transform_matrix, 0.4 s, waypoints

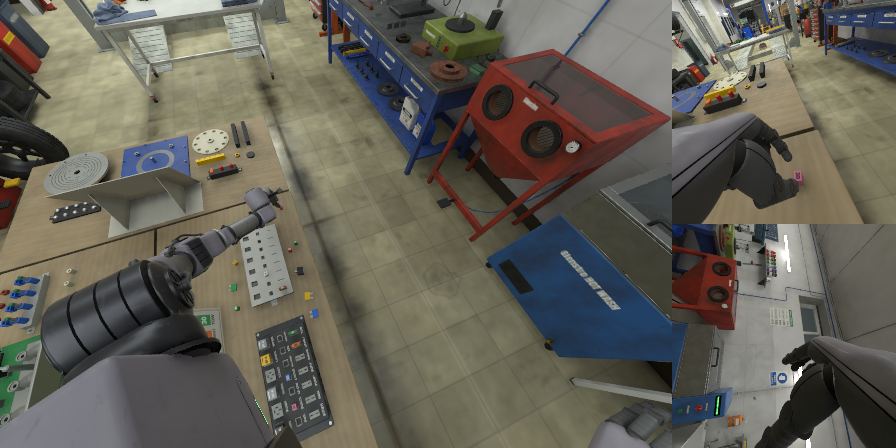R 508 -376 1269, 72 -62 -30, 67 53 52, 96, tips 15 -12 123, 26 105 124, 5 106 125, -16 106 122, -40 102 103. L 359 683 904, 29 -12 -95, -13 -99 8, 12, tips 14 -27 124, 22 -65 125, 5 -44 74, -11 -40 66, -27 -38 59. Base. Camera 201 51 1763, 31 38 -87, 78 -63 0
right matrix: 0.159 0.672 0.724 0.508 0.576 0.532 -0.620 -0.376 -0.802 0.515 -0.302 1.269; gripper: 0.096; thumb: 0.015 -0.012 0.123; index: 0.026 0.105 0.124; middle: 0.005 0.106 0.125; ring: -0.016 0.106 0.122; little: -0.040 0.102 0.103
left matrix: 0.948 -0.133 0.288 0.359 -0.103 -0.988 -0.118 0.683 0.301 0.082 -0.950 0.904; gripper: 0.012; thumb: 0.014 -0.027 0.124; index: 0.022 -0.065 0.125; middle: 0.005 -0.044 0.074; ring: -0.011 -0.040 0.066; little: -0.027 -0.038 0.059
base: 0.000 0.000 0.000

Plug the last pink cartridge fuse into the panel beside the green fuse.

right matrix: 0.158 0.672 0.724 0.509 0.576 0.533 -0.620 -0.376 -0.802 0.515 -0.303 1.269
left matrix: 0.949 -0.125 0.289 0.363 -0.095 -0.989 -0.115 0.683 0.301 0.082 -0.950 0.868; thumb: 0.015 -0.027 0.124; middle: 0.005 -0.043 0.074; ring: -0.011 -0.040 0.065
